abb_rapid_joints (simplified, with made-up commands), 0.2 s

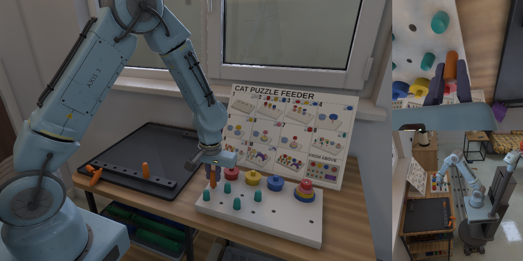R joints 30 34 -2 120 -5 29 -41, 428 -232 70, 0 -1 -100, 1 100 -1, 18. Torso joints 493. Base. Camera -156 -474 532, 81 39 -44, 42 -91 -3
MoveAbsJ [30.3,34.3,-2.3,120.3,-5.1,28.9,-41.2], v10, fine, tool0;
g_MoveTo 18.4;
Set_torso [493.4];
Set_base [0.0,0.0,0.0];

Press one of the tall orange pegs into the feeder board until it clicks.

MoveAbsJ [30.4,35.1,-2.1,120.5,-4.7,27.7,-41.1], v30, fine, tool0;
g_MoveTo 0.3;
Set_base [0.0,-0.1,0.0];
